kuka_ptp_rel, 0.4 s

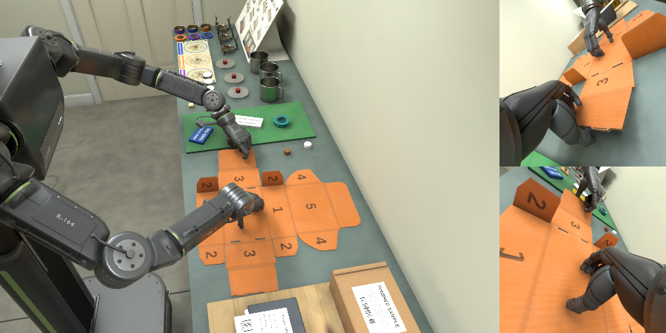R joints 50 26 -69 72 72 -46 -27, 558 -50 14, 0 1 -100, 47 88 1, 55, tips 11 3 104, 17 70 105, 4 71 105, -10 74 102, -24 76 91. L joints 41 43 -59 74 98 -37 -53, 568 195 21, 12 -17 -98, -57 80 -21, 19, tips 13 -17 91, 14 -61 91, 5 -36 63, -8 -34 55, -18 -33 50. Torso joints 832. Base. Camera 493 -759 889, 8 72 -69, 99 -13 -2

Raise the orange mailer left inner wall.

R: GRIP(53.3)
L: PTP_REL {A1 4.32, A2 0.48, A3 -2.87, A4 8.03, A5 -9.20, A6 -0.40, A7 15.13}
L: GRIP(18.9)
